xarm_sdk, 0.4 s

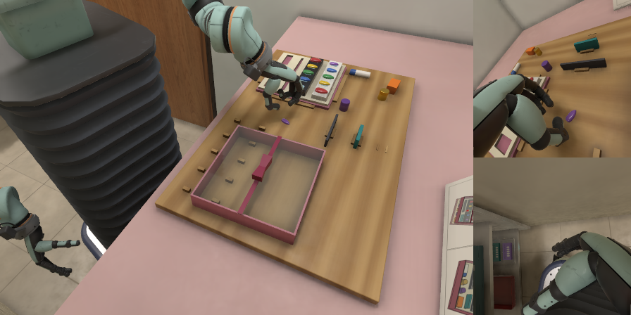R 135 -236 551, 67 57 -47, -5 -60 -80, 81, tips 13 -10 103, 18 89 104, 3 90 105. L 380 265 847, 17 -8 -98, -41 -91 1, 10, tips 14 -23 91, 15 -56 92, 5 -36 63. Base. Camera 661 -176 1255, -47 48 -74, 74 68 -2
right.set_servo_cartesian([135.1, -236.2, 551.3, -120.4, -21.9, -37.2])
right.set_gripper_position(850)
right.move_thumb(12.7, -10.5, 103.3)
right.move_index(17.8, 89.1, 104.2)
right.move_middle(3.4, 89.7, 105.3)
left.set_servo_cartesian([380.3, 264.8, 847.2, 179.6, -10.6, -24.4])
left.set_gripper_position(107)
left.move_thumb(14.3, -23.1, 90.6)
left.move_index(14.7, -55.5, 91.6)
left.move_middle(5.5, -36.1, 62.5)
base.move(0.0, 0.0, 0.0)

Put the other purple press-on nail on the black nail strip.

right.set_servo_cartesian([135.2, -235.8, 551.5, -120.5, -21.8, -37.2])
right.move_thumb(12.6, -10.3, 103.3)
right.move_index(17.8, 89.0, 104.3)
right.move_middle(3.4, 89.6, 105.3)
left.set_servo_cartesian([384.5, 264.8, 847.2, 179.3, -10.6, -53.8])
left.move_thumb(14.3, -22.9, 90.7)
left.move_index(14.7, -55.6, 91.6)
left.move_middle(5.5, -36.2, 61.8)
